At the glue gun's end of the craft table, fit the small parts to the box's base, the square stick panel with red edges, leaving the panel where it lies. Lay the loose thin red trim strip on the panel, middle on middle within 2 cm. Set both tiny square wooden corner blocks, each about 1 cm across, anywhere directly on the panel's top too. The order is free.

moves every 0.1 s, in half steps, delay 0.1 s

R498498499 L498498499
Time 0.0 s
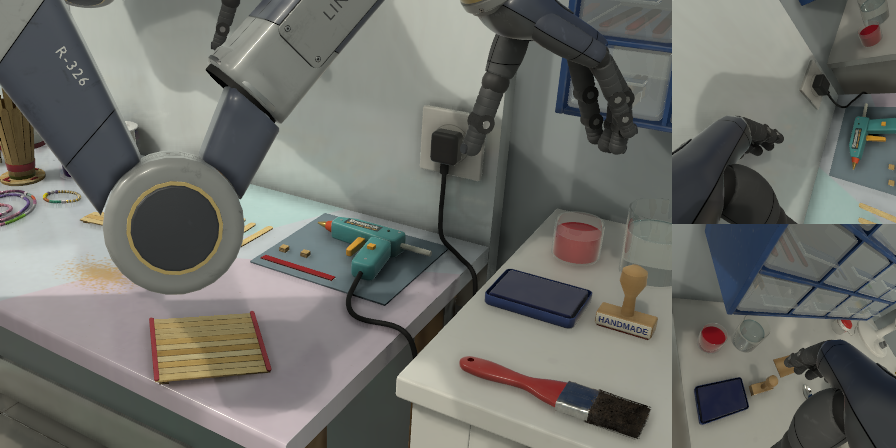C526 R541566416500600500597500522096t515488623i521606624m504606625r487607622l472604602e470568379 L477565502500600500402500478096t515512623i521394624m504394625r487393622l472396602e409551551

Rm500498500
Ri498500500m500481499r500489501l500498501
Ri496500500m500456485r500458494l502476507
Ri495500500m502445462r502437467l506446496
Rm502458456r503449447l507439468
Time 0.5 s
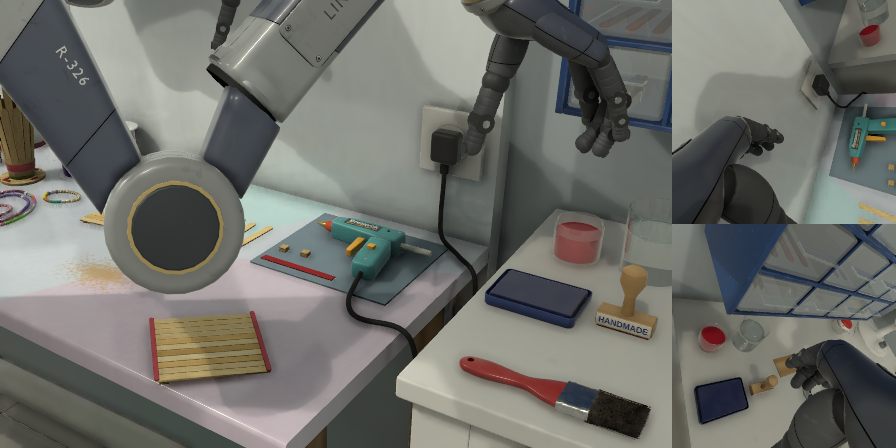C526 R541566416500600500597500522080t515488623i517606624m504562610r488563614l474578609e470568379 L477565502500600500402500478096t515512623i521394624m504394625r487393622l472396602e409551551

Ri498500500m502482469r502476456l505461455
Rr501496479l501489465
Rm500499494l500501483
Rt500501500i500499500m500500495r500501495
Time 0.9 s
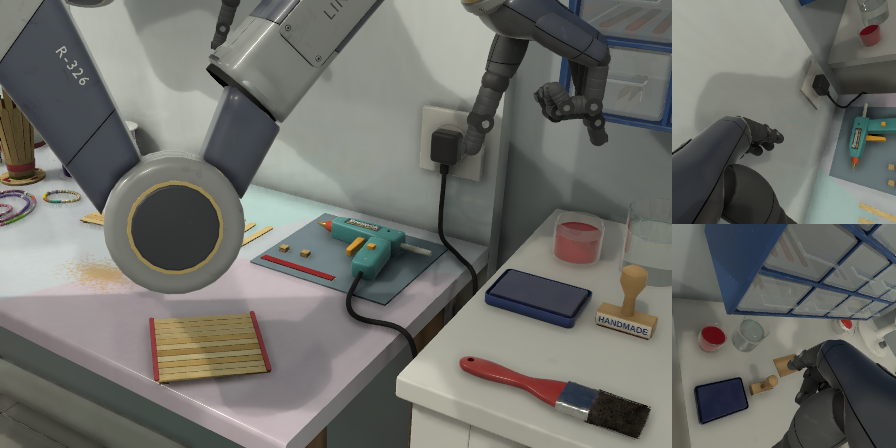C526 R541566416500600500597500522071t515488623i516605624m506544578r490539570l478539563e470568379 L477565502500600500402500478096t515512623i521394624m504394625r487393622l472396602e409551551

R490502507500496500500t500509501i500491501l501500497
R476506522500490500500t500513501i500488501
R461510535500484500500t500514499i499485495
R450514545501480498500t500512493i500486489
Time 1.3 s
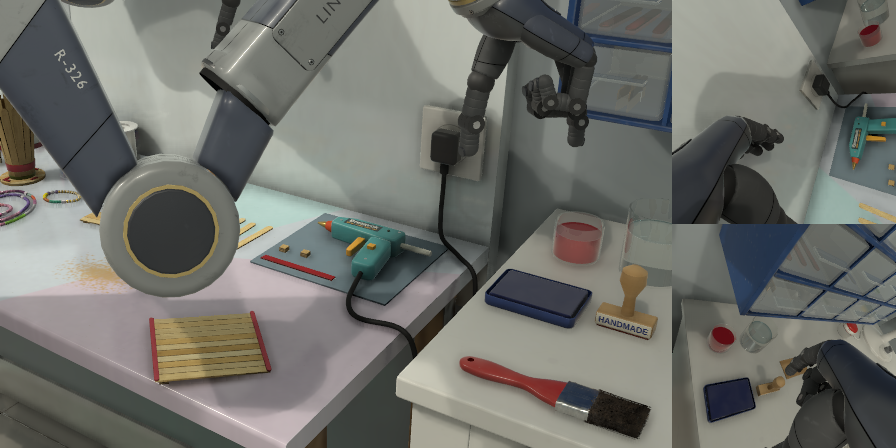C526 R537567421500600500596500529052t515500624i515592624m506544574r490540566l479539560e468570380 L477565502500600500402500478096t515512623i521394624m504394625r487393622l472396602e409551551

R442522554500478500500t500513486i501486483
R436528561500478500500t500511485i501489488 L498500499
R433532565500478500500t501512489i501490494
R431536563500478500500t502512495i501490499
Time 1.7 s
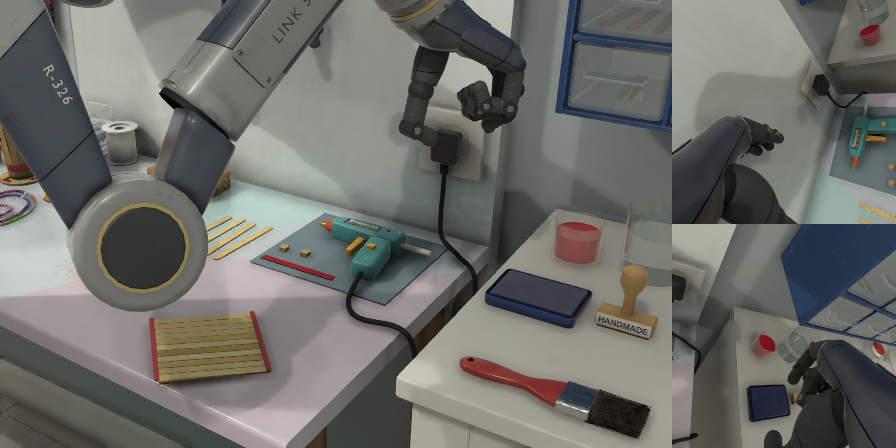C526 R524573434500600500590500544028t516516609i516575608m506544574r490540566l479539560e460575383 L477565502500600500402500478096t515512623i521394624m504394625r487393622l472396602e409551551

R433540562500478500500i501494500
R434544560500478500500t501509499i501494500
R437546560502478501500t499500499i500497499l500500499
R438550558502478501500t499503498i501491496m500500498r500500498l500500498
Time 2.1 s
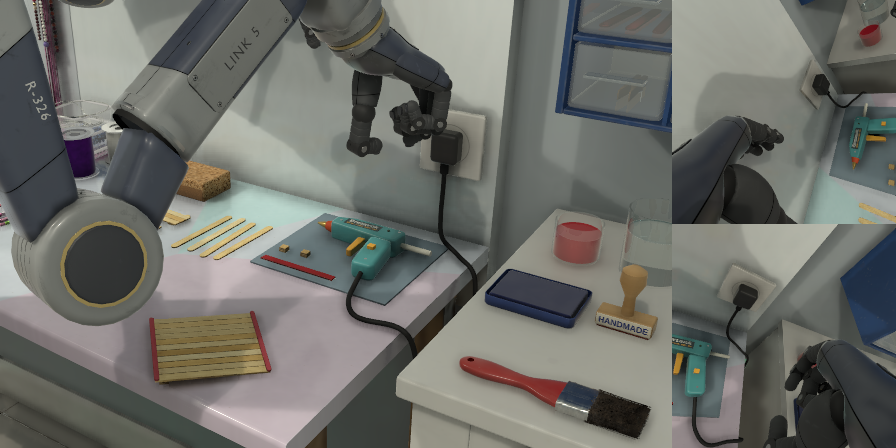C526 R510583448500600500581500559013t517527607i517567608m506544574r490540566l479539560e450579385 L477565502500600500402500478096t515512623i521394624m504394625r487393622l472396602e409551551

R440554555500478500500t500499500i500498500m501500500r500499500l500500499
R440558555500478500500t501502500m500500501r500500501l500500501
R444562553500478500500t501502500i500499501m500500501r500500501l500500501
R448568548503478500500t501509497i502492496m500500497r500501498l500500498
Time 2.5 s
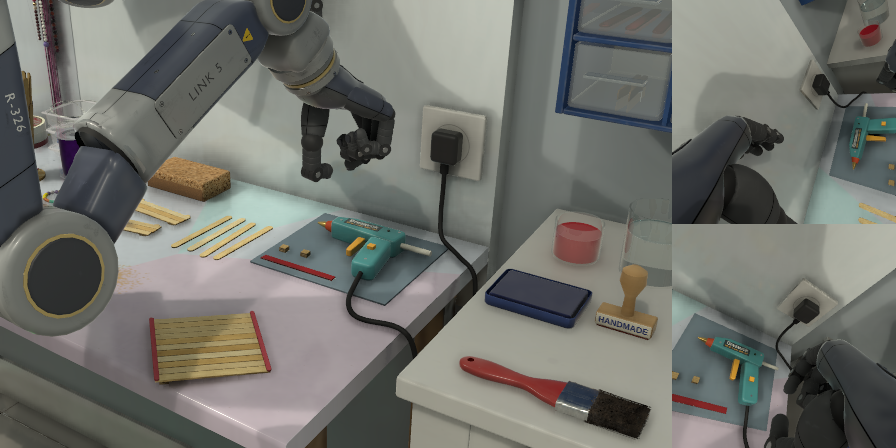C526 R497595460500600499570501571011t517528606i518564608m506544574r490540566l479539560e441582386 L477565502500600500402500478096t515512623i521394624m504394625r487393622l472396602e409551551

R454570540503478500500t500501500i500501500m499500500r500501500l501500500
R462570534500478500500m500500501r500500501
R471562525500480500500r500500501l500500501
R482550514503484500500
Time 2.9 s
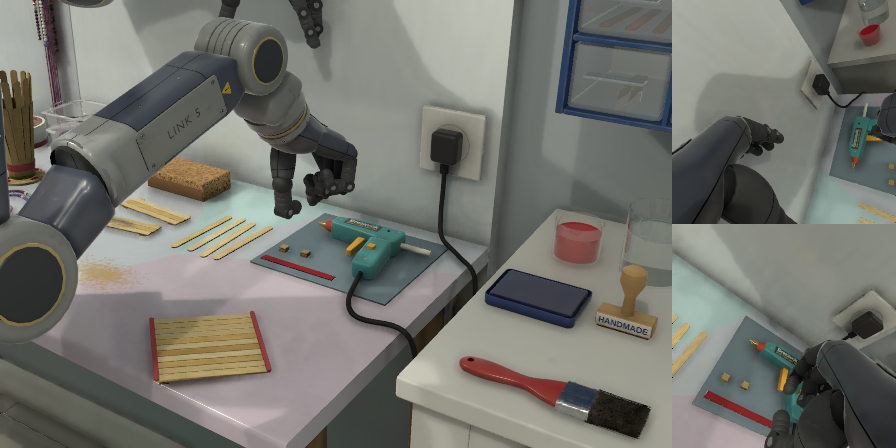C526 R489610468500600499558501582010t517529606i518565608m506544574r490540566l479539559e434583385 L477565502500600500402500478096t515512623i521394624m504394625r487393622l472396602e409551551

R491532506503490500500
hold
R498500499500498500500
hold
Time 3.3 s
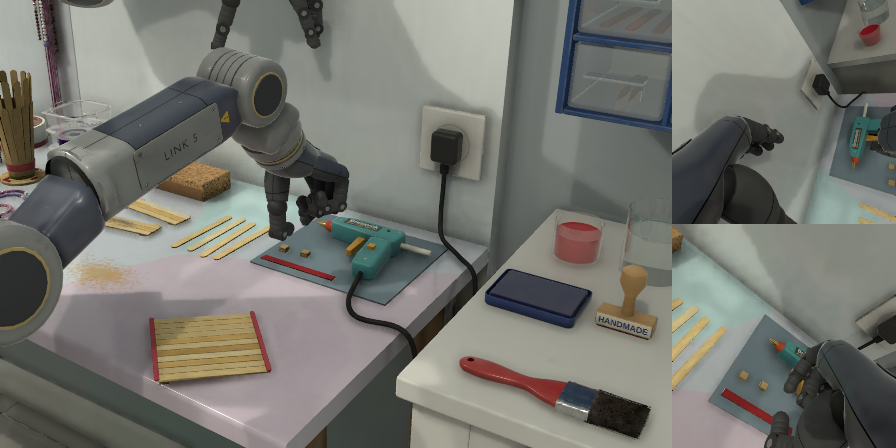C526 R488615469500600500553500584010t517529606i518565608m506544574r490540566l478539559e432583385 L477565502500600500402500478096t515512623i521394624m504394625r487393622l472396602e409551551

hold
R500506497
R504516495
R504528495
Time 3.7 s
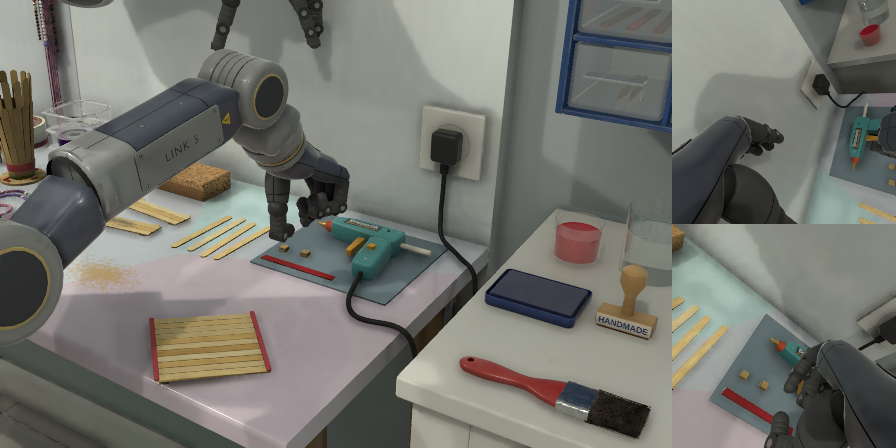C526 R488616469500600500553500585010t517529606i518565608m506544574r490540566l478539559e432583385 L477565502500600500402500478096t515512623i521394624m504394625r487393622l472396602e409551551

R502536497
R501538496
R501534496
R500526497
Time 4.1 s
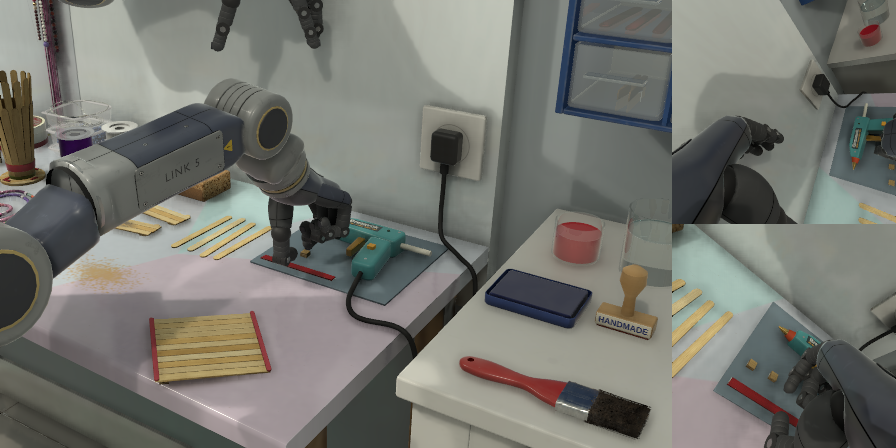C526 R489624468500600500553500585010t517529606i518565608m506544574r490540566l478539559e430583384 L477565502500600500402500478096t515512623i521394624m504394625r487393622l472396602e409551551

R498518499
R498512499
R498510499
hold
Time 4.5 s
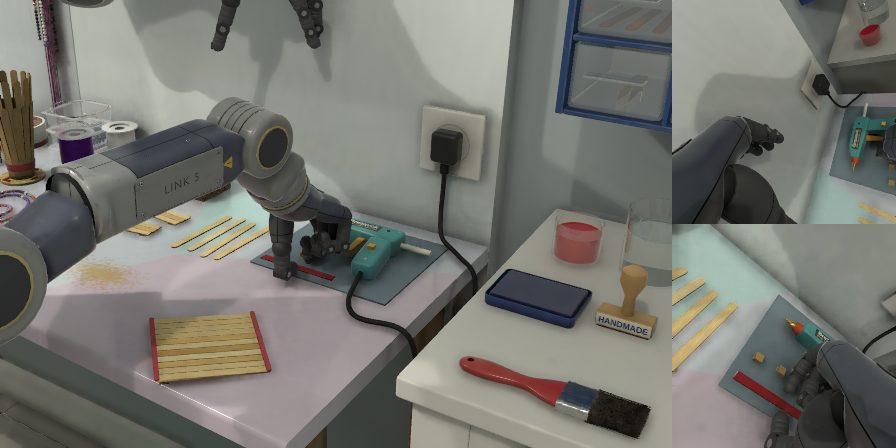C526 R489628468500600500553500585010t517529606i518565607m506544574r490540566l478539559e429583384 L477565502500600500402500478096t515512623i521394624m504394625r487393622l472396602e409551551

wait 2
Rt500505500i500496500
hold
Ri500495500
Ri500496500
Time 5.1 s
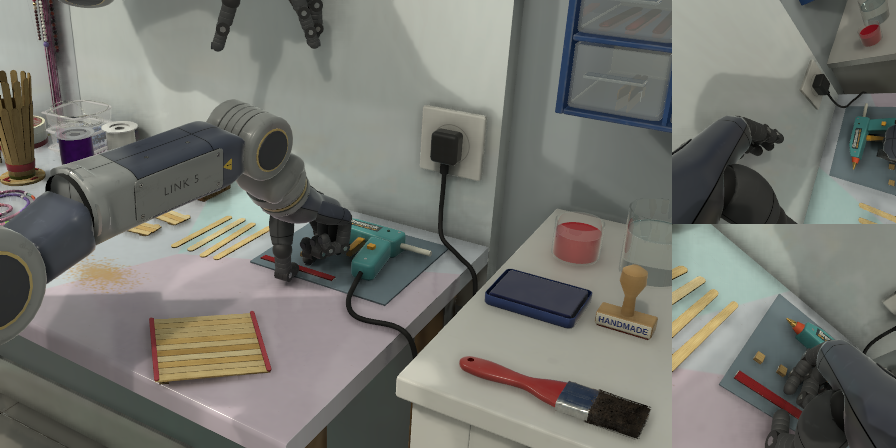C526 R489628468500600500553500585004t517533606i518562607m506544574r490540566l478539559e429583384 L477565502500600500402500478096t515512623i521394624m504394625r487393622l472396602e409551551

Rt500501500i500496500
Rt500501500i500496500
Rt500502500i500496500
Rt500503500i500496500
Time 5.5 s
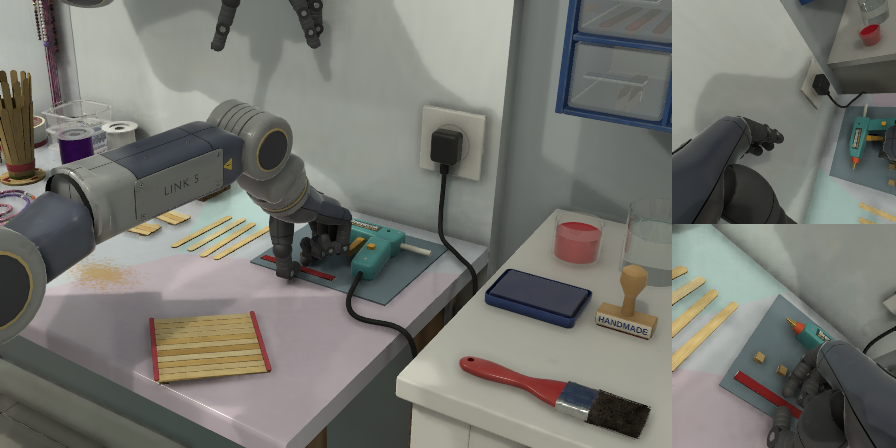C526 R489628468500600500553500585001t517534606i518559608m506544574r490540566l478539559e429583384 L477565502500600500402500478096t515512623i521394624m504394625r487393622l472396602e409551551

Rt500503500i500495500
Rt500503500
Rt500499500i500499500
Rt501501498i501497498m500500498r500500499l501500499
Rt501502498m500500497r500500497l501500497
Rt501503498i501496498m500500497
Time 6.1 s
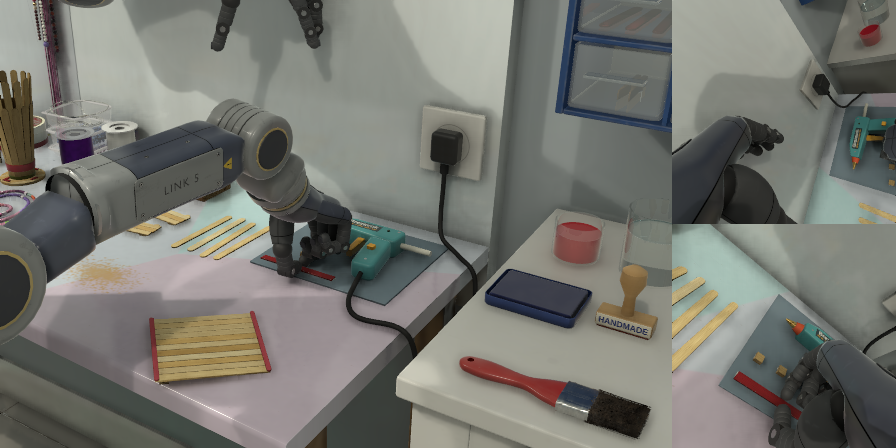C526 R489628468500600500553500585000t518536606i519556608m506544573r490540565l479539559e429583384 L477565502500600500402500478096t515512623i521394624m504394625r487393622l472396602e409551551

R497496498m500500497r500500497
R497490498m500500497r500500497l500500498
R500480500t500504498m500500497l500500498
R501474498m500500497r500500497l500501498
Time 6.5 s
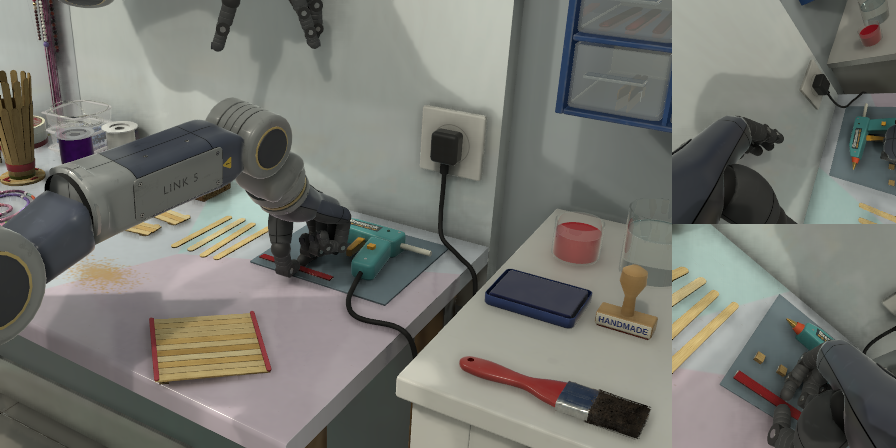C526 R488626468500600500553500585000t518536606i519556608m506544569r490540561l479539556e429583384 L477565502500600500402500478096t515512623i521394624m504394625r487393622l472396602e409551551

R501470498
R498466499m500500497r500501498l500501498
R498474499
R498488499
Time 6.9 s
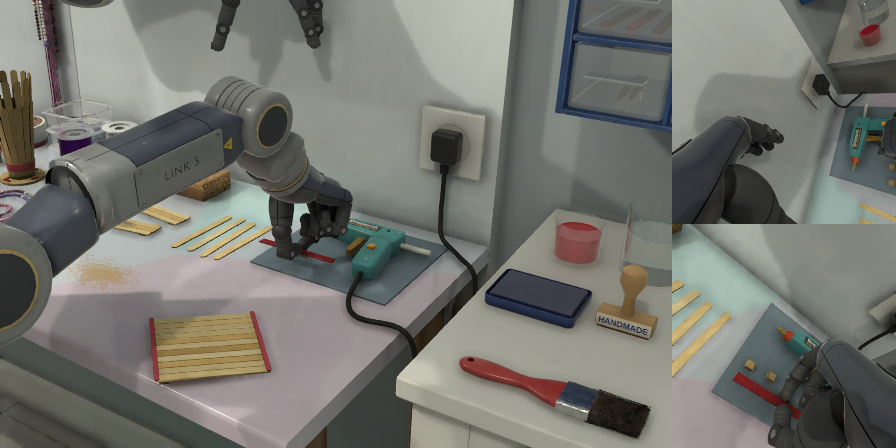C526 R489620468500600500553500585000t518536606i519556608m506544566r490541559l479540553e430583384 L477565502500600500402500478096t515512623i521394624m504394625r487393622l472396602e409551551

R498496499m500501499r500501499l500501499
hold
hold
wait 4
R491494483500508500500
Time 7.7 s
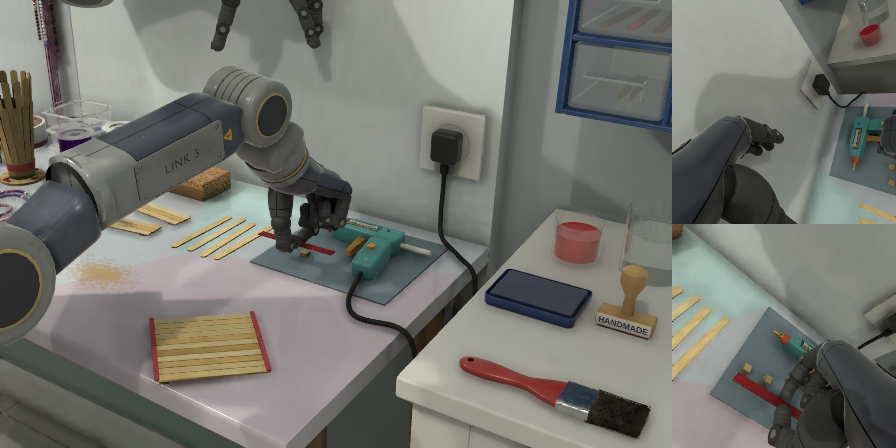C526 R489619468500600500553500585000t518536606i519556608m506545564r490542558l478541552e431583384 L477565502500600500402500478096t515512623i521394624m504394625r487393622l472396602e409551551

R483488467500518500500
R476486452500526500500
R471488443500530500500
R465490433500532500500e395484503
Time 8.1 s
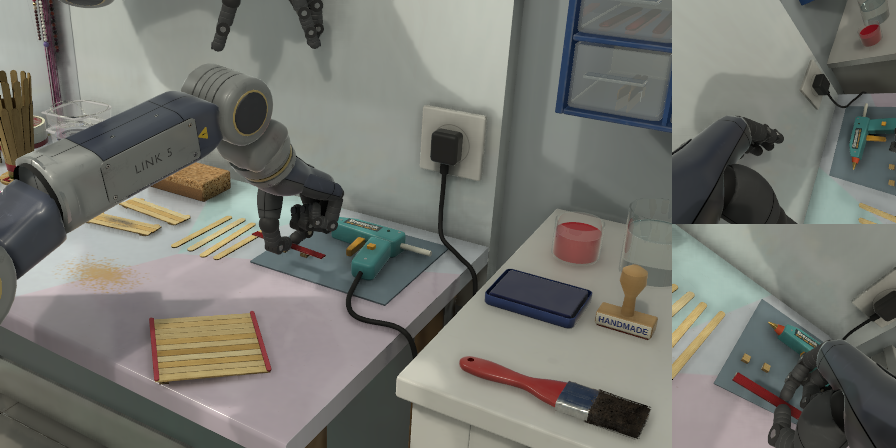C526 R485617461500600500565500576000t518536606i519556608m506545564r490542558l478541552e416582383 L477565502500600500402500478096t515512623i521394624m504394625r487393622l472396602e409551551

R463492427498532499500
R461494425498532499500
R461500422500530500500
R461506422500530500500
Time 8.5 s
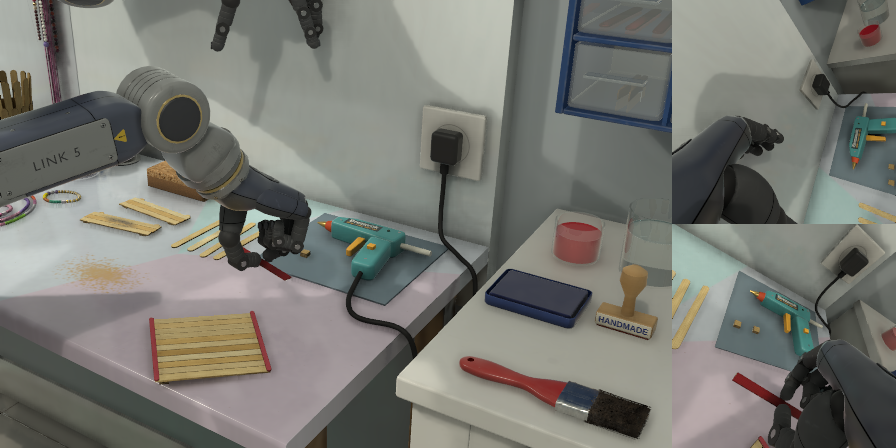C526 R477615445500600501581499558000t518536606i519556608m506545564r490542558l478541552e391575384 L477565502500600500402500478096t515512623i521394624m504394625r487393622l472396602e409551551

R461514425497532500500
R465522433497532500500
R471530443500530500500
R479532459500528500500
